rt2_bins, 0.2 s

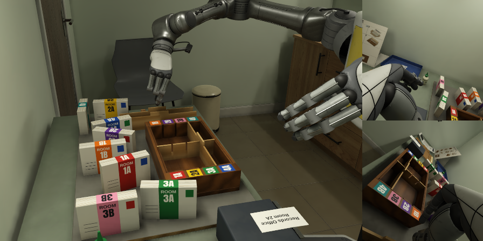R 667 -148 121, 24 8 -97, -7 100 6, 9, tips 16 33 134, 17 69 135, 7 47 80, -11 44 71. L 392 323 290, 45 -59 -67, -73 -68 10, 104, tips 9 10 133, 25 -112 135, 6 -113 135, -11 -113 131. Base. Camera 598 803 484, 0 -91 -42, -100 0 0

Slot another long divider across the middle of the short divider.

0 136 118 117 127 128 150 232 128 128 128 128 128 128 128 128 128 128 128 128 128 128 128 128 128 128 0 128 128 128 128 128 128 128 128 128 128 128 128 128 128 128
